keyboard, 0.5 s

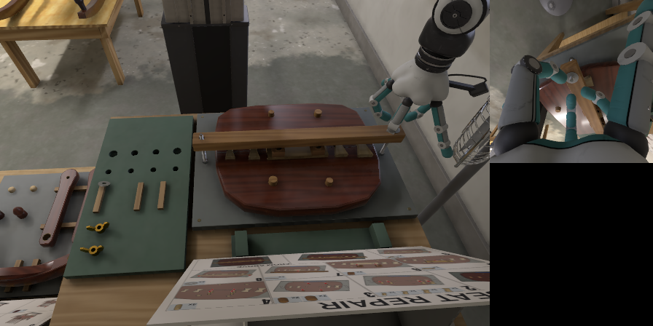R 336 471 479, -1 100 1, -96 -1 -29, 32, tips 0 -24 132, 110 -36 131, 14 20 132, -14 19 132, -113 -36 129. Base. Camera 1435, 0 79 61, 100 -1 0

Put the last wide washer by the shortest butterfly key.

> a5 r12 s2 z5 thumb 0 -3 0 middle 2 2 0 ring -1 3 0
